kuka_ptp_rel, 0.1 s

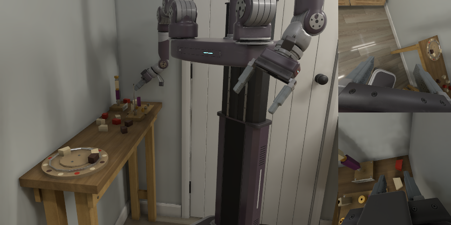R joints 111 74 18 78 -76 -45 14, 36 -668 105, 53 -51 -67, -71 -71 -2, 44. L joints 69 12 43 118 81 36 49, 269 372 284, 55 -21 -81, 20 -91 37, 94. Torso joints 939. Base. Camera 845 806 463, -55 -78 -30, -81 58 -1

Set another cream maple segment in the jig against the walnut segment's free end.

R: PTP_REL {A1 -0.04, A2 2.04, A3 -0.25, A4 -1.79, A5 0.22, A6 -0.02, A7 0.09}
